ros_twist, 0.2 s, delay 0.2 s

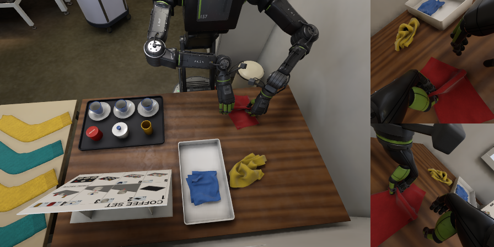R 496 33 67, 0 0 -100, 98 19 0, 47, tips 15 17 124, 21 79 126, 4 79 125, -12 80 121, -28 81 109. L 502 166 22, -41 -10 -91, -90 23 38, 0, tips 16 -38 124, 21 -52 125, 4 -50 125, -12 -47 121, -28 -49 109. Base. Camera 943 -223 802, -44 5 -90, 9 100 1

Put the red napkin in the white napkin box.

right_twist: {linear: {x: -0.003, y: 0.050, z: -0.011}, angular: {x: 0.00, y: -0.01, z: -0.08}}
right_gripper: {position: 0.047}
right_thumb: {thumb_x: 0.000, thumb_y: 0.000, thumb_z: 0.000}
right_index: {index_x: 0.000, index_y: 0.000, index_z: 0.000}
right_middle: {middle_x: 0.000, middle_y: 0.000, middle_z: 0.000}
right_ring: {ring_x: 0.000, ring_y: 0.000, ring_z: 0.000}
right_little: {little_x: 0.000, little_y: -0.005, little_z: 0.000}
left_twist: {linear: {x: 0.000, y: 0.000, z: 0.000}, angular: {x: 0.00, y: 0.00, z: 0.00}}
left_gripper: {position: 0.000}
left_thumb: {thumb_x: 0.000, thumb_y: 0.000, thumb_z: 0.000}
left_index: {index_x: 0.000, index_y: 0.000, index_z: 0.000}
left_middle: {middle_x: 0.000, middle_y: 0.000, middle_z: 0.000}
left_ring: {ring_x: 0.000, ring_y: 0.000, ring_z: 0.000}
left_little: {little_x: 0.000, little_y: 0.000, little_z: 0.000}
cmd_vel: {linear: {x: 0.000, y: 0.000}, angular: {z: 0.00}}
